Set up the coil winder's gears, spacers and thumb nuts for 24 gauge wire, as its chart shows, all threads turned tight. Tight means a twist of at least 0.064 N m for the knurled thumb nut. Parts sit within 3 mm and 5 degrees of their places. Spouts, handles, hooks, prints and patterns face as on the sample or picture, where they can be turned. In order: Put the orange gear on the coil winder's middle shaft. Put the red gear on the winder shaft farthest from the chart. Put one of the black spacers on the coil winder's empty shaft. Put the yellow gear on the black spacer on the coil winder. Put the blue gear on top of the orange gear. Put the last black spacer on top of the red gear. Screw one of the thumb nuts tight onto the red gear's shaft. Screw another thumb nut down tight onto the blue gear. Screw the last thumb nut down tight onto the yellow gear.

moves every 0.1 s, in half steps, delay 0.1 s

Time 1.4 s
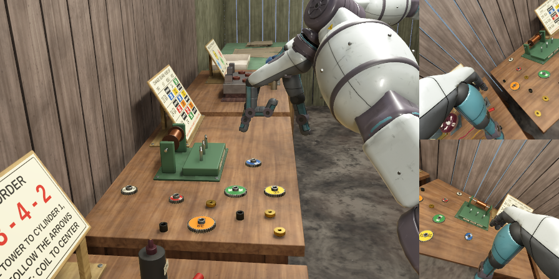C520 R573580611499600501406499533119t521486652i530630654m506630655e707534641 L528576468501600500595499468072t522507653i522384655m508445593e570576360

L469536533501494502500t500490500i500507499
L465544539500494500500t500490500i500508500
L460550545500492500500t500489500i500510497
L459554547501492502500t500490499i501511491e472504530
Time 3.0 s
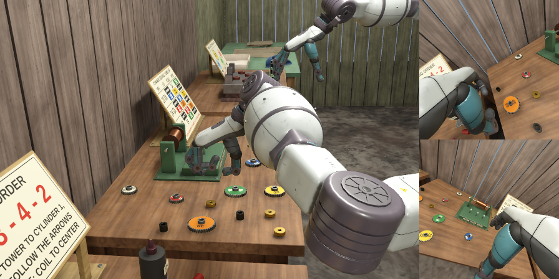C520 R573580611500600501406499533119t521486652i530630654m506630655e707534641 L496623503498600500600502494019t524470632i526415634m508446592e546587389

L471568533501490504500e480522536
L474570530501492502500t500502500
L479570526501492502500
L484572520501492502500
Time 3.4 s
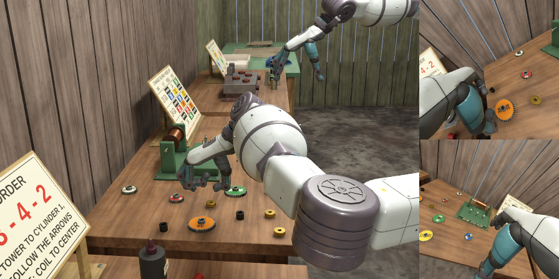C520 R573580611500600501406499533119t521486652i530630654m506630655e707534641 L490640510497600500600503501025t524473633i525411635m508445592e542592397

L489562512501494504500e492524515
L494552506501494502500
L498536501501494502500
L500524500
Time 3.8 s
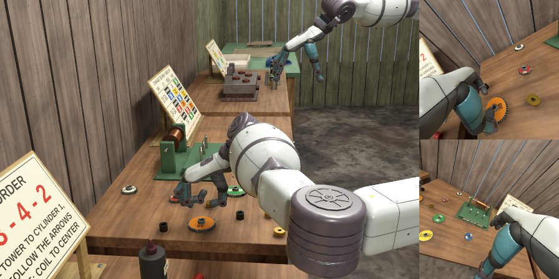C520 R573580611499600501406499533119t521486652i530630654m506630655e707534641 L489650511495600500600505505025t524473633i525411635m508445592e540597399

L502514499500498500500
L500508500500498500500
hold
hold
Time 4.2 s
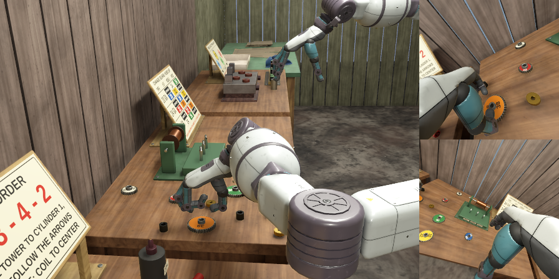C520 R573580611499600501406499533119t521486652i530630654m506630655e707534641 L489651511495600500600505506025t524473633i525411635m508445592e540598400

hold
Lt500498500i500502500
L502504499
L502510499t501492498i501507498m500501497
L501512497t500499500i500501500m500500501
L499512498t500495499i501505499m500500498
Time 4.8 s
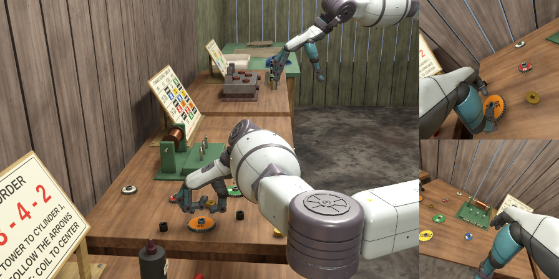C520 R573580611500600501406499533119t521486652i530630654m506630655e707534641 L489653511495600500600505506018t525469632i525415634m508446592e540599399

L499512498t499503501i499497501m500500502
L500512500
L500512500t500503501
L500512500
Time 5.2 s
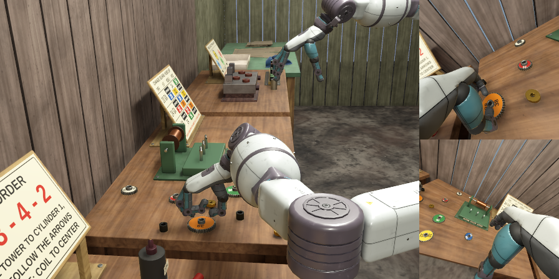C520 R573580611499600501406499533119t521486652i530630654m506630655e707534641 L489656511495600500600505506021t524471633i525413635m508446593e540600399

L500512500
L500512500
L500512500e500498500
L500512500
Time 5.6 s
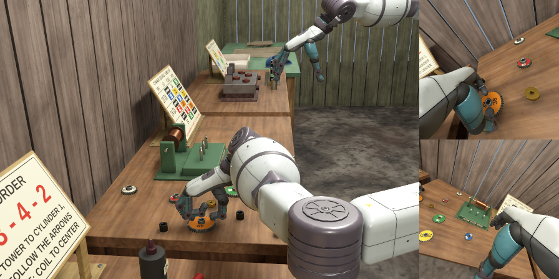C520 R573580611499600501406499533119t521486652i530630654m506630655e707534641 L489658511495600500600505506021t524471633i525413635m508446593e540601399

L500510500
L500512500
L500500500
hold
